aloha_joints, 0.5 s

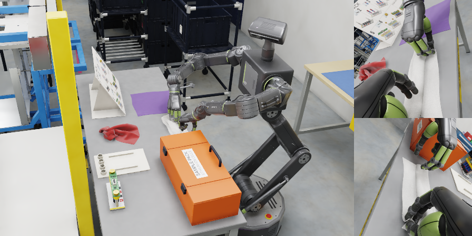R joints 58 45 -68 99 89 -59 -35, 464 -112 17, 1 3 -100, 20 98 3, 0, tips 16 43 122, 24 55 124, 7 55 124, -10 43 56, -22 42 51. L joints 106 37 -126 114 63 -27 42, 450 62 53, 1 -3 -100, -62 79 -3, 41, tips 15 -19 124, 24 -75 125, 6 -75 125, -10 -40 66, -21 -39 60. Torso joints 418. Base. Camera 965 1687 1257, -22 -80 -55, -97 25 3
[1.846, 0.653, -2.195, 1.990, 1.104, -0.471, 0.733, 0.43, 0.015, -0.019, 0.124, 0.024, -0.075, 0.125, 0.006, -0.075, 0.125, -0.010, -0.040, 0.066, -0.021, -0.039, 0.060, 1.016, 0.786, -1.180, 1.721, 1.556, -1.023, -0.618, 0.00, 0.016, 0.043, 0.122, 0.024, 0.055, 0.124, 0.007, 0.055, 0.124, -0.010, 0.043, 0.056, -0.022, 0.042, 0.051, 0.418, 0.000, 0.000, 0.000]

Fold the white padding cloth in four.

[1.773, 0.665, -2.128, 1.872, 1.683, -0.431, -0.098, 0.45, 0.015, -0.018, 0.124, 0.024, -0.076, 0.125, 0.006, -0.076, 0.125, -0.010, -0.040, 0.066, -0.021, -0.039, 0.060, 1.010, 0.810, -1.173, 1.731, 1.569, -1.025, -0.633, 0.00, 0.017, 0.055, 0.117, 0.022, 0.049, 0.122, 0.006, 0.048, 0.121, -0.011, 0.043, 0.056, -0.021, 0.041, 0.052, 0.417, 0.000, 0.000, 0.000]
